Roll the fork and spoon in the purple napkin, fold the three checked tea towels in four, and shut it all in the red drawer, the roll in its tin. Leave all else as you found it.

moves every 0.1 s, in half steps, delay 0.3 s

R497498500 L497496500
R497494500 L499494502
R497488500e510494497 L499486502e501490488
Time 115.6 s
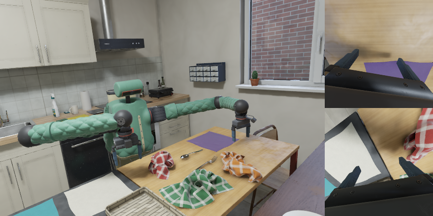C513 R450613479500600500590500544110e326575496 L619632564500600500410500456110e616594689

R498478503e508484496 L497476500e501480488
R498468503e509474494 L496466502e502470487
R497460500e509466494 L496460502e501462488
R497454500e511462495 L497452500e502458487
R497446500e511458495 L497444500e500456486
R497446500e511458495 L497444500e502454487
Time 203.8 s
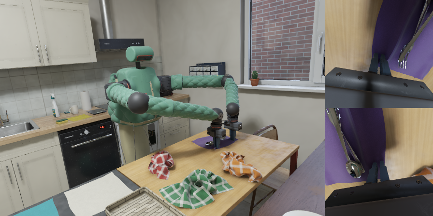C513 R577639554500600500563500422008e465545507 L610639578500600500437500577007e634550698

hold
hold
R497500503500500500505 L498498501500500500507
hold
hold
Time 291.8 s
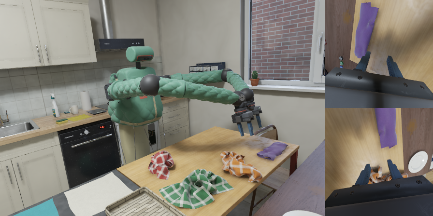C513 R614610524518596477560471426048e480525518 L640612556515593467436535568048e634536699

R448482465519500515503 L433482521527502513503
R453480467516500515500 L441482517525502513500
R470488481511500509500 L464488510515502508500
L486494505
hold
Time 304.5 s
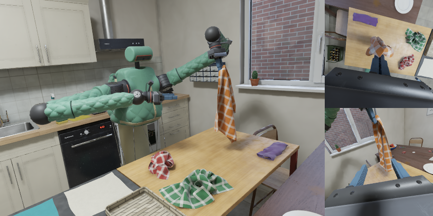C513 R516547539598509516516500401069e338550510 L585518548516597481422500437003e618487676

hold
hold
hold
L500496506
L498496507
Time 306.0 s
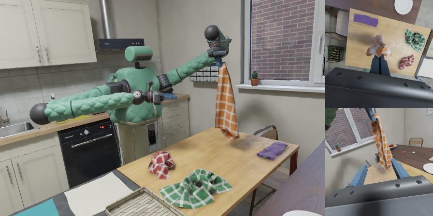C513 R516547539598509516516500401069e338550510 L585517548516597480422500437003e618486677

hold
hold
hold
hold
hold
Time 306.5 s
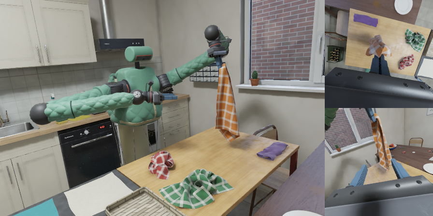C513 R516547539598509516516500401069e338550510 L585517548516597480422500437003e618486677

hold
hold
hold
hold
hold
hold
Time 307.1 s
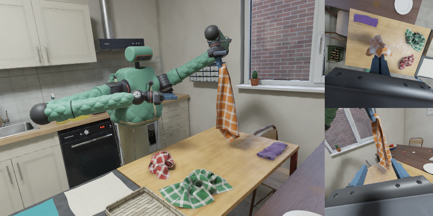C513 R516547539598509516516500401069e338550510 L585517548516597480422500437003e618486677

hold
hold
hold
hold
hold
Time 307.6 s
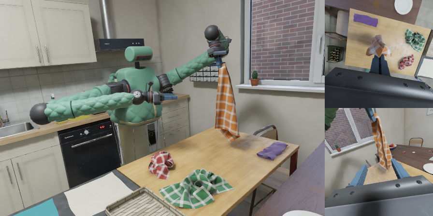C513 R516547539598509516516500401069e338550510 L585517548516597480422500437003e618486677

hold
hold
hold
hold
hold
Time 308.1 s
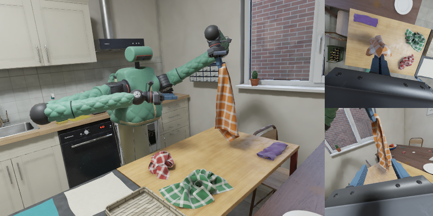C513 R516547539598509516516500401069e338550510 L585517548516597480422500437003e618486677

hold
hold
hold
R511508504500496500500
R521518500500494500497
R524522500500492497500
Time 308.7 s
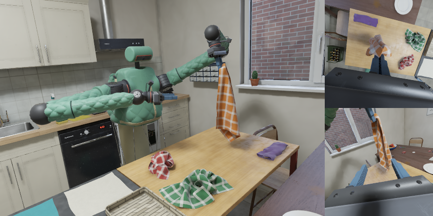C513 R516547539598509516516500401069e338550510 L585517548516597480422500437003e618486677

R521520503500494497500
R520516504500494500500
R521516506500494500497
R523516501500494500500
R523522501500494500500
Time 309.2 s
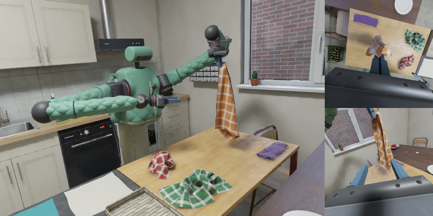C513 R521553538597508521521500402066e342547508 L585517548516597480423500437003e618486677

R523522499500494500500
R523522499500494500500
R523520501500492500500
R530528498500490500497
R546546494500486500500
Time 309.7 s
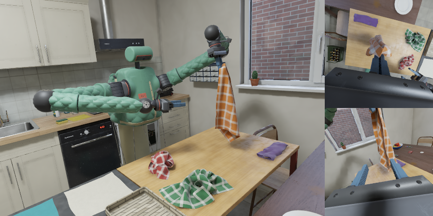C513 R526558536596507526526500404063e350532505 L585517548516597480423500437003e618486677

R559560491500482497500
R562562491500482497497
R560564490502482499493
R559562488502482499500
R559560491500480497497
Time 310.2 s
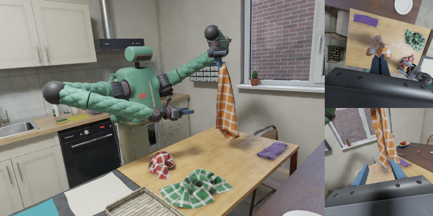C513 R538570534592505539539500408057e367522500 L585517548516597480423500437003e618486677

R559560491499480498500
R554554495499484498497
R546536504502490499500
R539526514503492497500
R538520519502492496500
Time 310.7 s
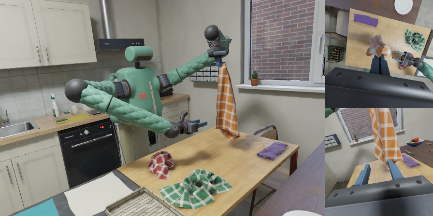C513 R554588530583504555555500417047e396521495 L585517548516597480422500437003e618486677

R537518518500494497495
R537520515502494499500
R536516517502494499500
R533508522
R530500525
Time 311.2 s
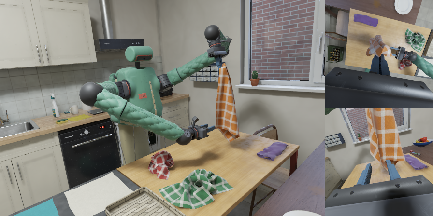C513 R565595533579501562562500421042e413526494 L585517548516597480423500437003e618486677

R525496526
R524494524
R521496521
R517498517
R512498514
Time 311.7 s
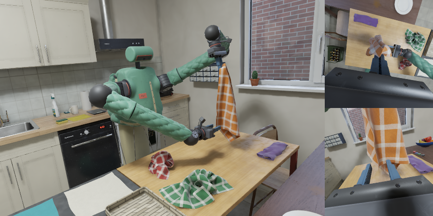C513 R574597538577500563563500423042e423530495 L585517548516597480423500437003e618486677

R507498508
hold
R498496504
hold
hold
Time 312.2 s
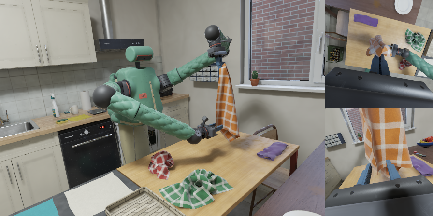C513 R578597541577500563563500423042e427531495 L585517548516597480422500437003e618486677

hold
hold
R498498501
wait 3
R498498501500500500460
R498498501500500500460
R500496503500500500460
hold
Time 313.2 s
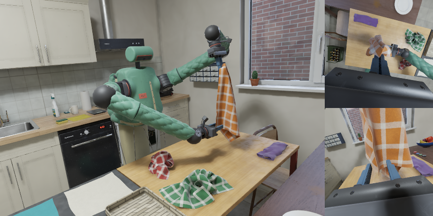C513 R578597542577500563563500423042e427531495 L585517548516597480422500437003e618486677

R498496501
hold
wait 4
R494494502497500503500 L504496510500502500500
R490492504494500508500 L509496519502506499500
R487488506491500511500 L512494526503508500500
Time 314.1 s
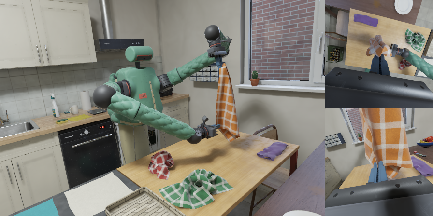C513 R578597542577500563563500423002e427531495 L585517548516597480422500437003e618486677

R485486508489500512500 L515494529503510500500
R483486507488500516500 L522494537506514500500
R480482507483500520500 L527494546507516499500e511516525
R478480508482500521500 L529494549506516500500e509514529
R475480508480500523500 L529494549506516500500e511516530
